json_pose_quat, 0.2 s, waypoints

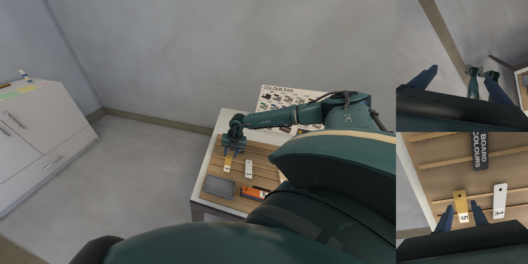R 368 -440 68, -1 0 -100, -74 -67 1, 41. L 405 339 400, 0 0 -100, 0 -100 0, 110. Base. Head -35 41. Camera 99 -48 613, 62 -43 -66, -57 -82 0
{"right": {"position": [0.368, -0.440, 0.068], "rotation": [0.003, 0.915, -0.404, -0.004], "gripper": 0.041}, "left": {"position": [0.405, 0.339, 0.400], "rotation": [0.000, -1.000, 0.000, 0.000], "gripper": 0.110}, "base": [0.000, 0.000, 0.000], "head": [-0.602, 0.720]}

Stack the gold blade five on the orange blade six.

{"right": {"position": [0.376, -0.443, 0.063], "rotation": [0.003, 0.901, -0.434, 0.000]}, "left": {"position": [0.405, 0.340, 0.400]}, "base": [0.000, 0.000, -0.001], "head": [-0.590, 0.717]}
